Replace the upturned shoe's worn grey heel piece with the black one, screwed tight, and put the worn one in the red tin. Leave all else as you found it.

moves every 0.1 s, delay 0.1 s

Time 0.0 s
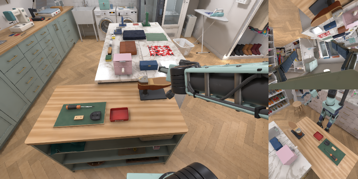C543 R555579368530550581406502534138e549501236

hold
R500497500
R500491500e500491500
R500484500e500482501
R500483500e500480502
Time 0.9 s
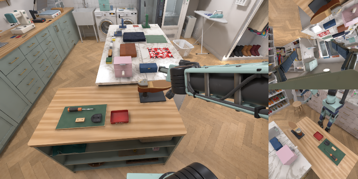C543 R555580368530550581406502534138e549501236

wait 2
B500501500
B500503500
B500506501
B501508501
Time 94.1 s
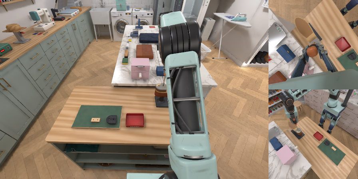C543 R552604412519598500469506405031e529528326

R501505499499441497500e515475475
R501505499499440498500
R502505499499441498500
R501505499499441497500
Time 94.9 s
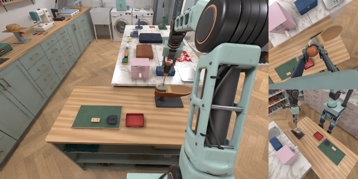C543 R552604410502597524599502486031e544513309

R502504501499440497500
R502504501499440498500
R502504502499440498500
R501504502500442498500
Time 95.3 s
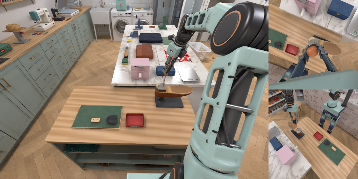C543 R553604410486598517573499568031e556517312

R501504502500441497500
R501504502500440498500
R501504502500442498500
R500504502500442498500
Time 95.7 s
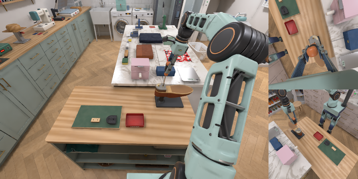C543 R554604411481598501494498600031e563528321

R500504502500450498500
R500504502500461499500
R500504501500477500500
R500504500500492500500
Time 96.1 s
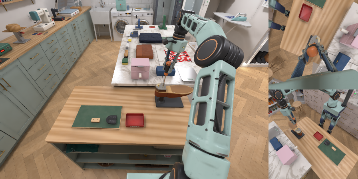C543 R554604412487599490434499575031e561539331

hold
hold
R500497501
R500492501500501500500
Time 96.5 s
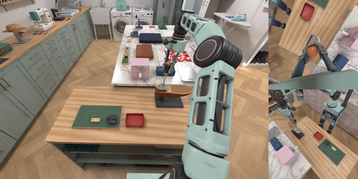C543 R554604412487599490432499573031e561539331

R500491500500509500500
R501495498500521501500
R502500498501537502500
R502500497501550503500
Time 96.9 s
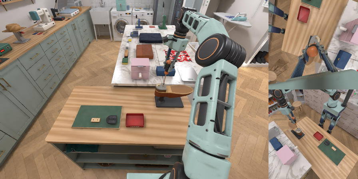C543 R554601411485599493450498587031e561537329

R501499497501557503500
R500499497500558502500
R499500497500559502500
R499500497501558503500
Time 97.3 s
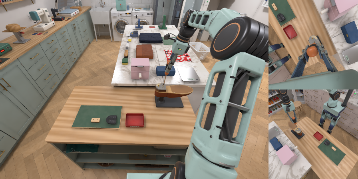C543 R554602410482598509533497594031e562524318

R499500498501559503500
R498499499500559503500
R497500500500559503500
R497500499500558503500
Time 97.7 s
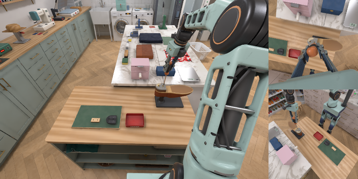C543 R553602410492597522594500533031e553515309

R498500500500557503500e477497500
R498500501500557502500
R498501502500558502500
R497500502501558503500
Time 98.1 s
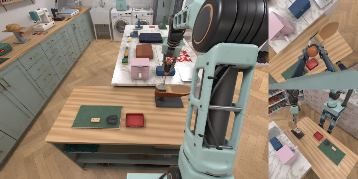C543 R552602410509597521586503449031e542513309

R498500502501558503500
R499500502500559503500
R500501503500559503500
R500501503501559502500
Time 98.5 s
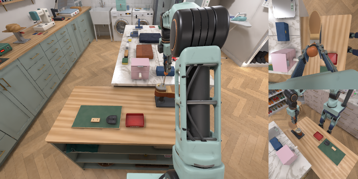C543 R552602411519598508514505401031e533519317

R501500502501558502500
R501500502501557502500
R502501502501547502500
R502501501500533502500
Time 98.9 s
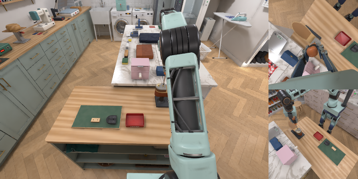C543 R552602412516598493435505424031e530530328

R501500500500518501500
hold
R500500500
hold
